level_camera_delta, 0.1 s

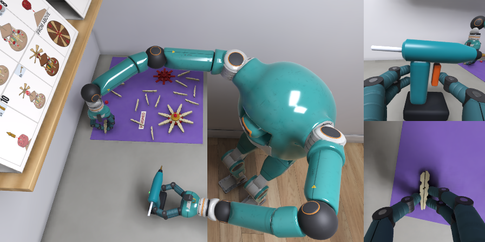R -354 1050 697, 0 100 0, 96 0 27, 9, tips 0 -15 145, 12 14 147, -12 10 146. L -93 952 334, -97 8 23, 23 1 97, 46, tips 0 33 146, 12 -31 147, -12 -31 147. Base. Camera 1067, -1 82 57, 100 1 0

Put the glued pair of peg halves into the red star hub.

R500480500500500500491t500507497i500493498m500495498 L500499500500500500485t500494499i500504499m500504499 B500500500
